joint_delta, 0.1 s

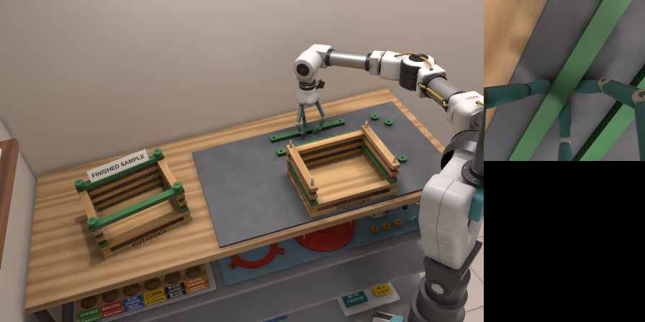R joints 85 42 -84 54 -96 87 46, 689 -326 22, 0 0 -100, -84 55 0, 31, tips 0 -26 200, 19 11 200, -15 10 200. Torso joints 313. Base. Camera -151 800 1144, 55 -50 -66, -74 -67 -11

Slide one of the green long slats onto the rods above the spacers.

R500501500500500500500481t500504499i494496498m504496498 B500500500
